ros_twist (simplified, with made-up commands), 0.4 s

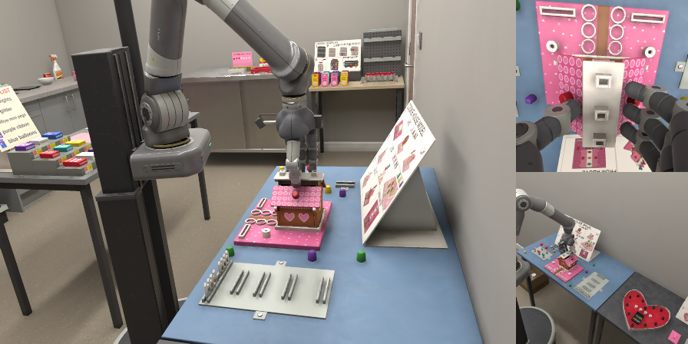R 444 -216 152, 0 3 -100, 23 97 3, 54, tips 0 -40 176, 30 37 178, 0 37 178, -30 37 178. Base. Camera 410 -1261 546, -6 94 -34, 100 4 -9

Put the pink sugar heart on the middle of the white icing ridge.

twist: {linear: {x: 0.000, y: 0.000, z: 0.037}, angular: {x: 0.00, y: 0.00, z: 0.00}}
gripper: {position: 0.056}
thumb: {thumb_x: 0.000, thumb_y: 0.000, thumb_z: 0.000}
index: {index_x: 0.000, index_y: 0.000, index_z: 0.000}
middle: {middle_x: 0.000, middle_y: 0.000, middle_z: 0.000}
ring: {ring_x: 0.000, ring_y: 0.000, ring_z: 0.000}
cmd_vel: {linear: {x: 0.000, y: 0.000}, angular: {z: 0.000}}
